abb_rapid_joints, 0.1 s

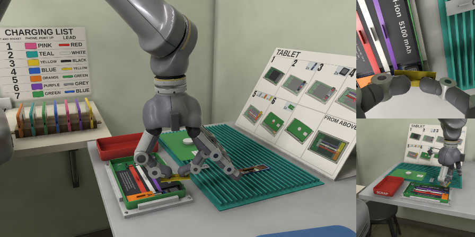R joints 14 28 -37 108 9 57 -52, 434 -362 852, 4 -2 -100, 89 -45 4, 11, tips 0 -19 158, 30 115 164, 0 15 160, -30 118 163. Torso joints 638. Camera 146 -830 1152, 51 81 -31, 85 -53 0
MoveAbsJ [14.4,28.1,-37.1,108.5,8.6,56.9,-52.3], vmax, fine, tool0;
g_MoveTo 10.7;
Set_thumb [0.0,-19.0,157.9];
Set_index [30.3,115.2,164.3];
Set_middle [0.0,15.0,159.7];
Set_ring [-30.3,117.7,163.1];
Set_torso [638.0];

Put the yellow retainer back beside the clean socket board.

MoveAbsJ [17.3,27.3,-34.3,109.9,7.1,55.6,-61.9], vmax, fine, tool0;
g_MoveTo 7.7;
Set_thumb [0.0,-18.0,157.2];
Set_index [30.3,114.7,164.2];
Set_middle [0.0,13.0,158.8];
Set_ring [-30.3,119.7,162.1];
